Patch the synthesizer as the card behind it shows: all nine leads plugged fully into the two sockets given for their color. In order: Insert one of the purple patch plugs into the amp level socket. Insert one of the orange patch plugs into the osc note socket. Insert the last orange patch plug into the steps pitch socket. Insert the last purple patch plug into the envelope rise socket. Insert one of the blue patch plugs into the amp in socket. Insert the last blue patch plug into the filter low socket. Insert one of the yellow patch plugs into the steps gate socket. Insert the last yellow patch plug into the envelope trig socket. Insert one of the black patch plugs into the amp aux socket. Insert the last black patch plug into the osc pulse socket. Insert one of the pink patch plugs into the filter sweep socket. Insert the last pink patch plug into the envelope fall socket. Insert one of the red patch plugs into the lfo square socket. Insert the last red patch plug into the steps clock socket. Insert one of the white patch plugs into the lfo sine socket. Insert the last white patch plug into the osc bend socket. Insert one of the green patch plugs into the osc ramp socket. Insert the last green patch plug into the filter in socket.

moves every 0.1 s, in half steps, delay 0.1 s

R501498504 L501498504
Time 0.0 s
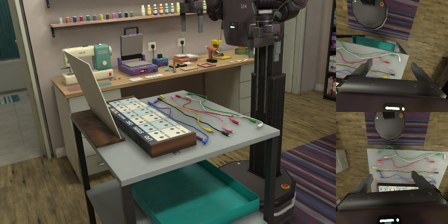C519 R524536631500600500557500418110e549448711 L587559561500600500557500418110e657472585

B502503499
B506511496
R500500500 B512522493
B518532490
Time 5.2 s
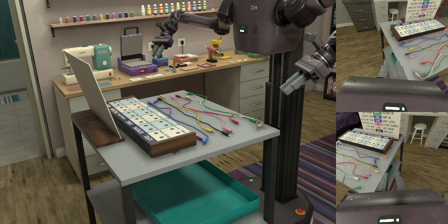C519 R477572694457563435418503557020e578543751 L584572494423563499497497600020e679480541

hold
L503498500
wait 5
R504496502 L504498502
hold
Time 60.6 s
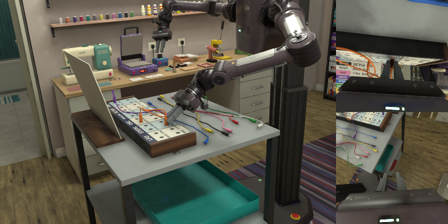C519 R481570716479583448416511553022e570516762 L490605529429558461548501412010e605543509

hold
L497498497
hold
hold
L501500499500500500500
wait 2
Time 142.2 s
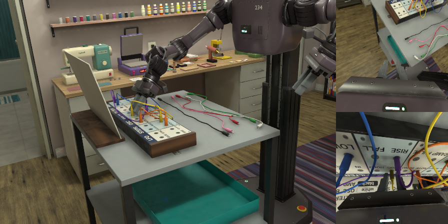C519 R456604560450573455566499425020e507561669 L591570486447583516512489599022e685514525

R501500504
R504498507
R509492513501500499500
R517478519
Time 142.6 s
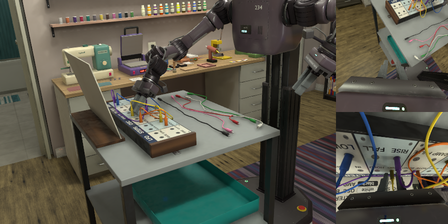C519 R456604560450573455566499425020e507561670 L591570486447583516512489599022e685514525

R526462525
R534452531
R537446534504492502500
R540446532512476508500
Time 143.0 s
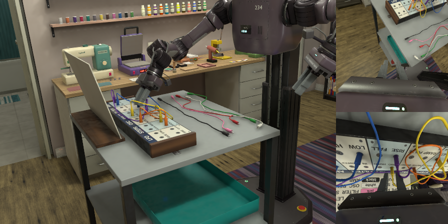C519 R462597565450574455566499425020e508562673 L591570486447583516512489599022e685514525

R543448529521458514500
R548452524529438523500
R557458515534422529500
R566470502534412531500e471452507
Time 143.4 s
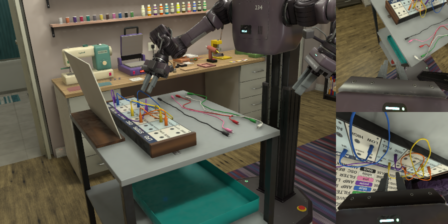C519 R471585571456575451585517450020e506559676 L591570486447583516512489599022e685514525

R568482489531408534500e466432510
R569496481528408537500e474446502
R568506473524408538500e488474490
R565512468519408539500
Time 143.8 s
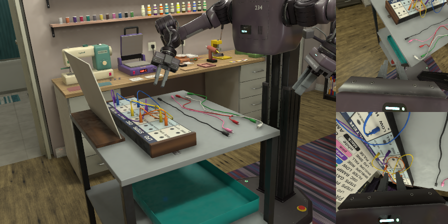C519 R486581569471578445587546520020e500547678 L591570486447583516512489599022e685514525

R563514465516408542500
R561516466512406543500
R561516466506406543500
R560516465501408545500e504508475
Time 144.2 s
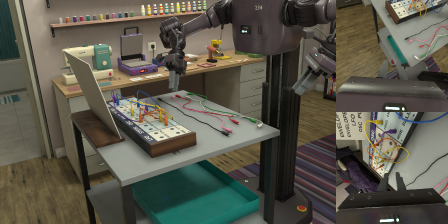C519 R502585560490579440525560576020e499546673 L591570486447583516512489599022e685515525

R560516465498408548500
R563516465494410546500
R560516465489410548500
R560520465486410547500
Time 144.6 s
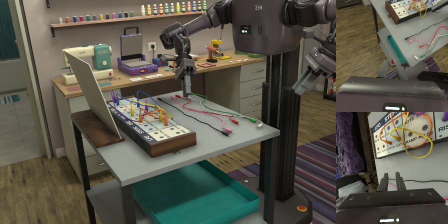C519 R515589551506577436451558565020e499546668 L591570486447583516512489599022e685514525

R557524464482412549500
R554526464478414550500
R551530464475416550500
R548534464471420548500
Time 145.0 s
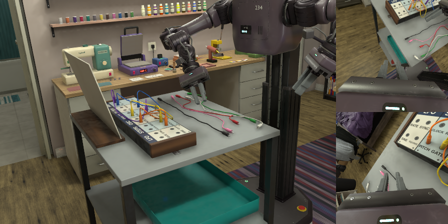C519 R526594543520573435409539516020e500546663 L591570486447583516512489599022e685514525

R543536467471428543500
R533536470476446533500
R524534476482464522500
R516530482491482511500
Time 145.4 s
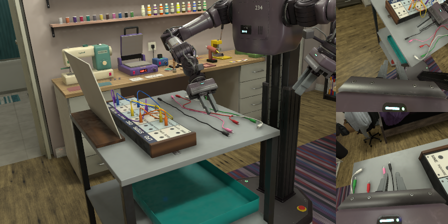C519 R536603535532568435408507461020e501546655 L591570486447583516512489599022e685514525

R509522489497494506500
R507512496
R503506500
hold
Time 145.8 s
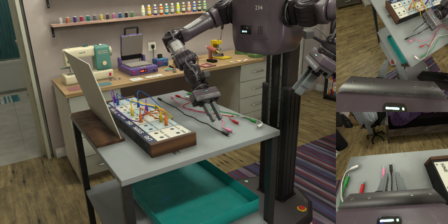C519 R538608532534567435412500453020e503548651 L591570486447583516512489599022e685514525

hold
hold
R506502495
R513508485
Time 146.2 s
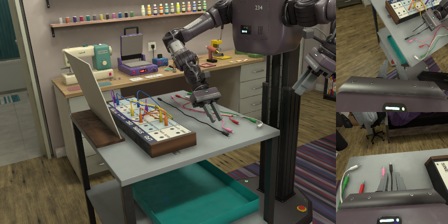C519 R538608531534567435411500453020e503548651 L591570486447583516512489599022e685514525

R518516475499500499500
R521524470
R518530475
R514528482
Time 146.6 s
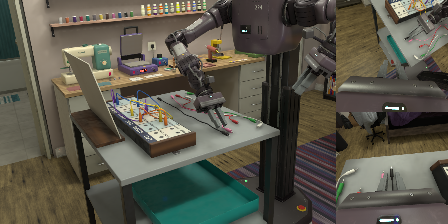C519 R543613525535567434412500453020e506550645 L591570486447583516512489599022e685514525

R508520490499500499500
R503510497
R499504501500500500500
hold
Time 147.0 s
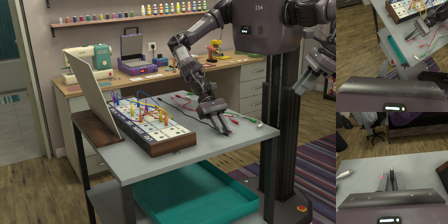C519 R544617523535567434412501453020e509552641 L591570486447583516512489599022e685514525

hold
R503496503500500500480
hold
R500498503
hold
